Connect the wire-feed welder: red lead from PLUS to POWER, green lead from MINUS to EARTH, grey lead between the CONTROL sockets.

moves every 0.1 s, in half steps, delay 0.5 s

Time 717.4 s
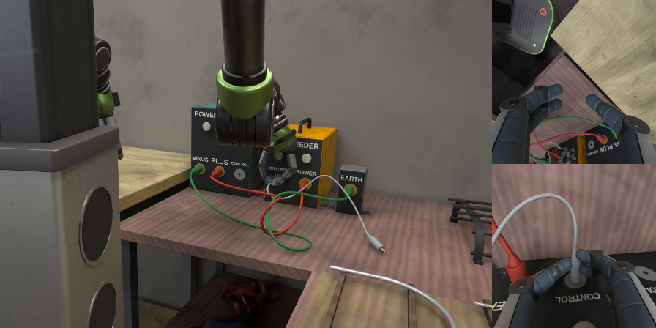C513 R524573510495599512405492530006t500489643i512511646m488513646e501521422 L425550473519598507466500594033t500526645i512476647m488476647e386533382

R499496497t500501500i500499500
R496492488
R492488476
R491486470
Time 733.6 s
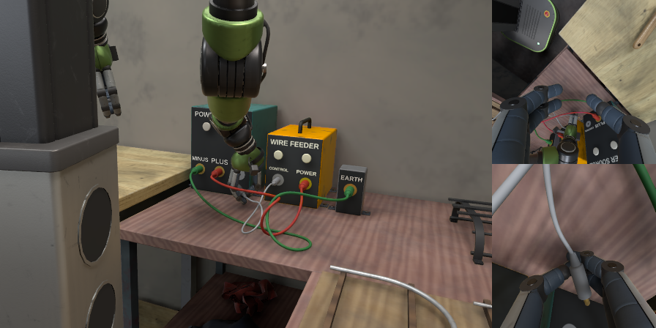C513 R502587508491599511405495469000t500502641i512498644m488500644e494499416 L425525473519598507466500594033t500526645i512476647m488476647e386508382

hold
hold
hold
hold
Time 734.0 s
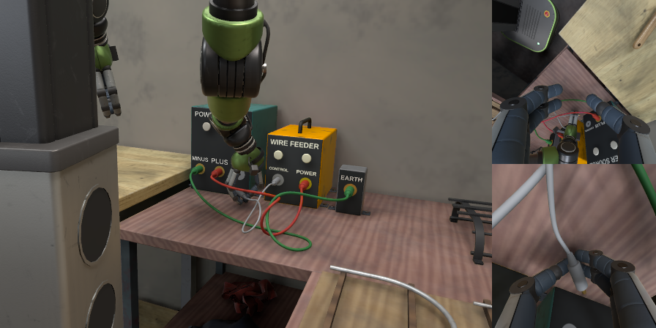C513 R502587508491599511405495470012t500485644i512514646m488515646e494499416 L425525473519598507466500594033t500526645i512476647m488476647e386508382

R503500495500484500500
R506504494498468499500
R504508493498466499500
R502510497500472500500
hold
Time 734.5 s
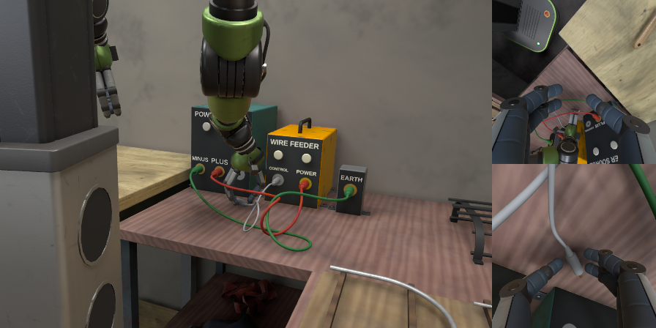C513 R502587508491599511405495470029t500476645i512522646m488522647e494499416 L425525473519598507466500594033t500526645i512476647m488476647e386508382

hold
R499504497500498500500t500499501
L500500500
hold
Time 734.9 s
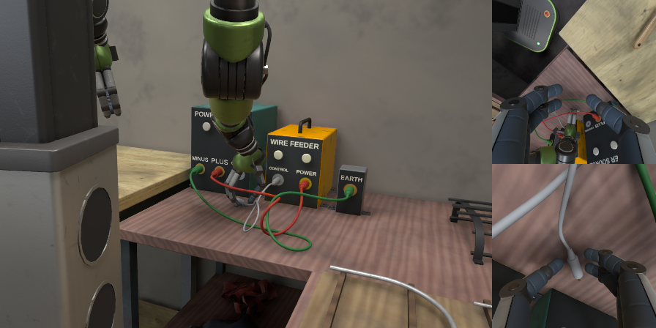C513 R502588508490599509410495457029t500476645i512522646m488522647e495500415 L425525473519598507466500594033t500526645i512476647m488476647e386508382

Rt500502501i500496500m500496500
Rt500504501i500495500m500495500
hold
Rt500505500i500495500m500495500
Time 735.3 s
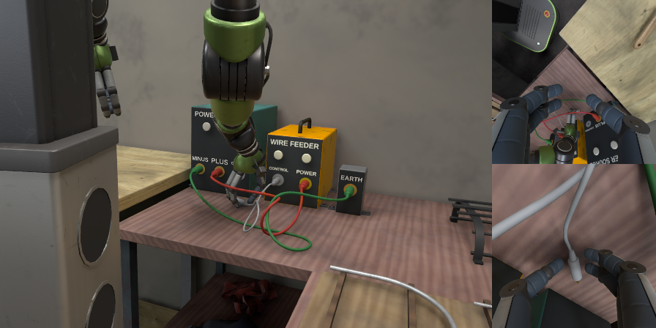C513 R503588508490599509413495451028t500477645i512522646m488522647e495500414 L425525473519598507466500594033t500526645i512476647m488476647e386508382

Rt500506500i500495500m500495500
Rt500506500i500495500m500495500
Rt500505500i500495500m500495500
Rt500506500i500495500m500499500
Rt500500499i500495500
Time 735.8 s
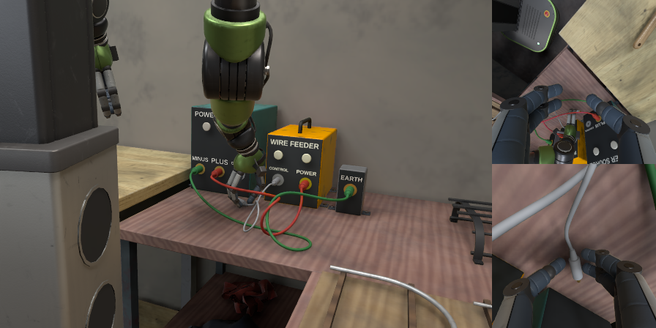C513 R503588508490599509413496451021t500480646i512518646m488518647e495500414 L425525473519598507466500594033t500526645i512476647m488476647e387508382

Ri500495500
Rt500508497i500495498m500493498
Rt500521491i500488494m500484493
Rt500531483i500480489m500476488
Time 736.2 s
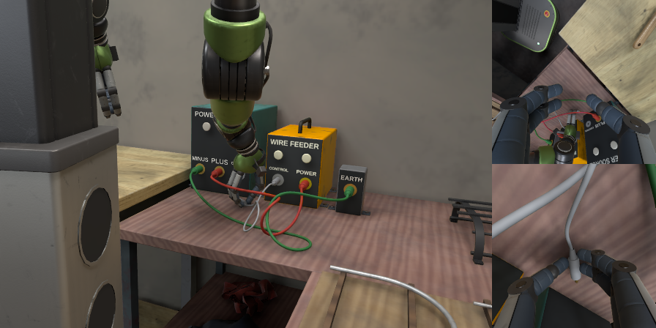C513 R503588508490599509413496451012t500484646i512512647m488514647e495500414 L425525473519598507466500594033t500526645i512476647m488476647e387508382

Rt500532481i500477487m500474487
R500500496
R502486494501506503500i500476487
R502472494500514504500t500529483
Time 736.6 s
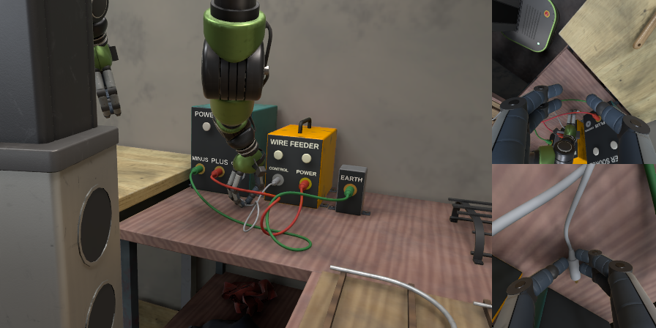C513 R502588508490599509413495451010t500485645i512510646m488513647e495500414 L425525473519598507466500594033t500526645i512476647m488476647e387508382

R498460496501522506500
R495460497500528507500
R490464501500532507500
R486470503499536509500
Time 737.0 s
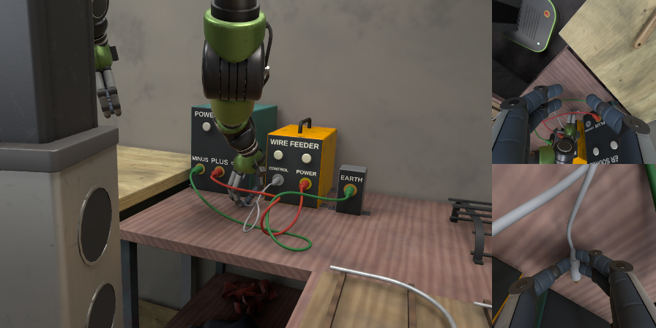C513 R503588508489599508413495451006t500488644i512510646m488512646e495500414 L425525473519598507466500594033t500526645i512476647m488476647e387508382

R482474505499540509500
R481478504498542511500
R481482504498542511500
R479484503498542511500
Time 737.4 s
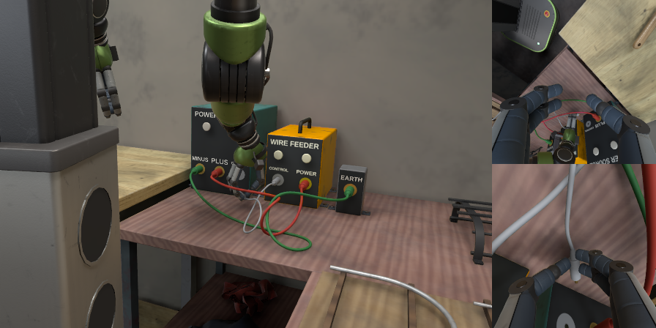C513 R502583507487599510408492463006t500488644i512510646m488512646e495501412 L425525473519598507466500594033t500526645i512476647m488476647e386508382

R481482504500540512500
R481482504498540511500
R482484505499540509500
R483484508499538509500
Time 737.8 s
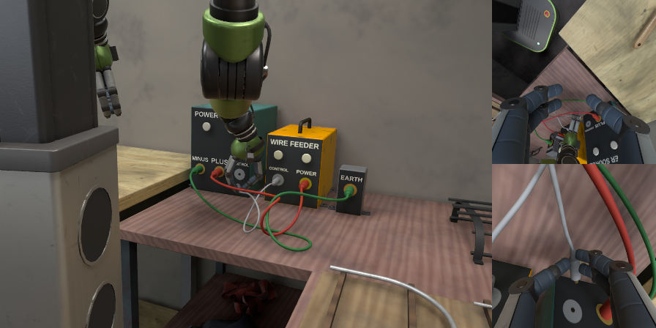C513 R499578509484598513402486486006t500488644i512510646m488512646e495500414 L425525473519598507466500594033t500526645i512476647m488476647e386508382

R488486511499532509500
R491488513500526507500
R498490518500518504500
R502492520501512503500
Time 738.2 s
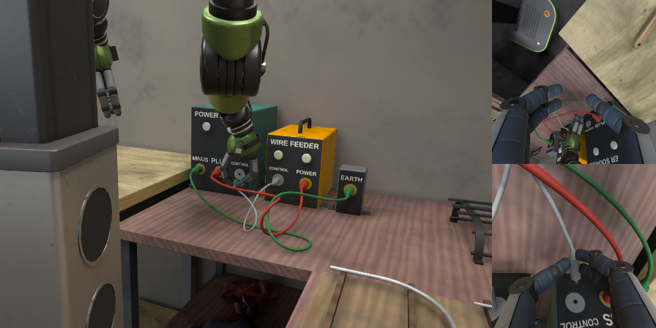C513 R496576510482597517403480510006t500488644i512510646m488512646e494498417 L425525473519598507466500594033t500526645i512476647m488476647e386508382

R503496514
hold
hold
hold
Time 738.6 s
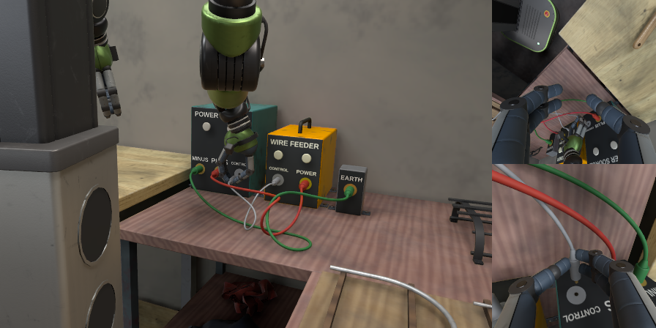C513 R494574512481596521407475528006t500488644i512510646m488512646e493497421 L425525473519598507466500594033t500526645i512476647m488476647e386508382

hold
Rt500529484m500474486
hold
R501500498
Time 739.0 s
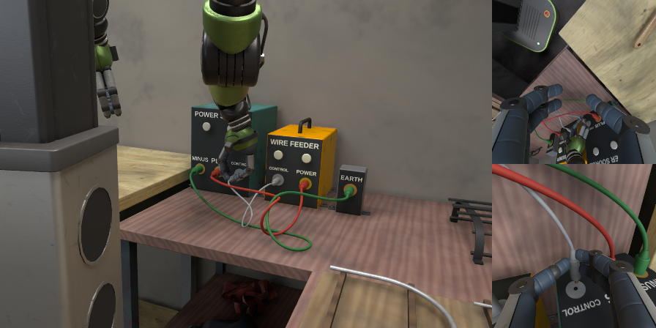C513 R494573515481596522409474532006t500488644i512510646m488512646e493495424 L425525473519598507466500594033t500526645i512476647m488476647e386508382

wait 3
R500498500499502502500
R502496504496504502500
R505494508493504503500
R505494510493504503500
R505496510
R504496512
R504496512
